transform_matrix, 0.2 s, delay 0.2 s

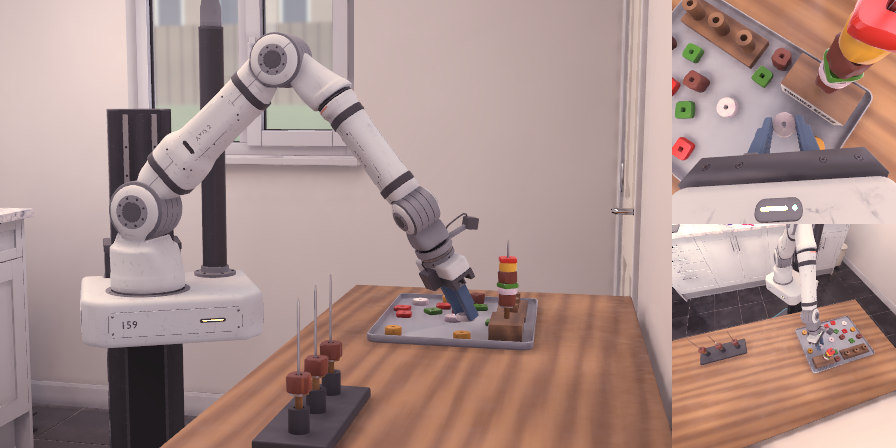R 315 569 48, -11 48 -87, 98 21 0, 32. Base. Camera 1973 -102 432, -96 25 -12, 25 97 0
matrix: -0.183 0.977 -0.105 0.315 0.852 0.211 0.478 0.569 0.490 -0.002 -0.872 0.048; gripper: 0.032
base: 0.000 0.000 0.000

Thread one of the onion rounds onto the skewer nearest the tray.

matrix: -0.100 0.993 -0.058 0.357 0.866 0.116 0.487 0.521 0.490 -0.002 -0.872 0.110; gripper: 0.031
